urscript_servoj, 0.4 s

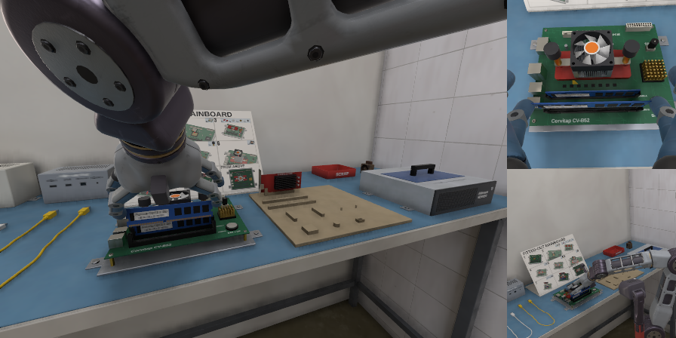R joints -47 -22 120 -43 54 155, 647 188 98, 75 0 -67, 0 -100 0, 126, tips 19 -82 142, 18 82 142, -18 72 145, -18 -73 145. Torso joints 39. Base. Head -19 12. Camera 305 160 214, 92 -32 -22, -32 -95 0
servoj([-0.8273, -0.3845, 2.0924, -0.7484, 0.9400, 2.7048])
rq_move(0)
set_thumb([0.019, -0.082, 0.142])
set_index([0.018, 0.082, 0.142])
set_middle([-0.018, 0.072, 0.145])
set_ring([-0.018, -0.073, 0.145])
set_torso([0.039])
set_base([0.000, 0.000, 0.0000])
set_head([-0.3293, 0.2167])

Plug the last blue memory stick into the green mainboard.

servoj([-0.8204, -0.3852, 2.1100, -0.7533, 0.9230, 2.7123])
set_index([0.018, 0.082, 0.141])
set_middle([-0.018, 0.058, 0.148])
set_ring([-0.018, -0.060, 0.148])
set_base([0.000, 0.000, 0.0001])
set_head([-0.3294, 0.2178])
